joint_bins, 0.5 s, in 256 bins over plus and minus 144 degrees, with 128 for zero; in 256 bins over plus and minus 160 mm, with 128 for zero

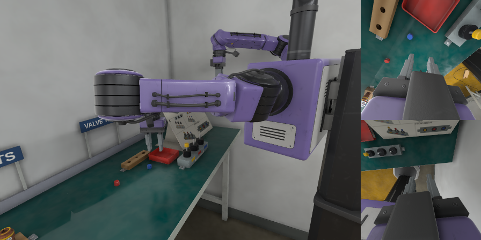R joints 137 43 67 100 -17 -117 68, 460 -180 348, 0 0 -100, 39 -92 0, 31. L joints 107 67 68 116 -58 -96 27, 449 277 116, 0 -1 -100, -77 -64 0, 37. Torso joints 713. Base. Camera -122 651 419, 71 -65 -27, -68 -73 -5

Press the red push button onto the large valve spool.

128 128 128 128 128 128 128 84 124 133 128 116 126 131 124 101 130 128 128 128
